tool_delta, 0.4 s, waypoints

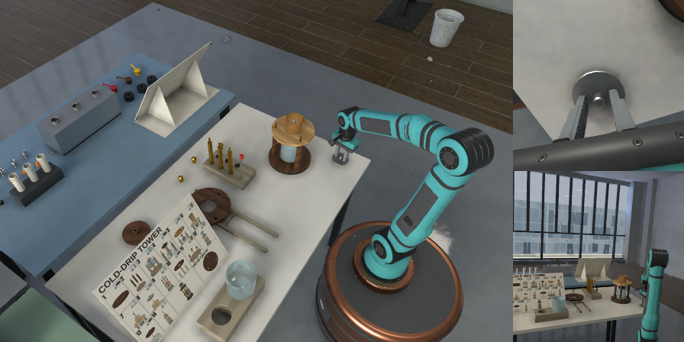R 403 1314 1245, 0 100 0, -74 0 67, 32. Base. Camera 1340, 2 75 66, 100 -2 0

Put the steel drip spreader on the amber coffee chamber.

R500500500500500500475 B500500500
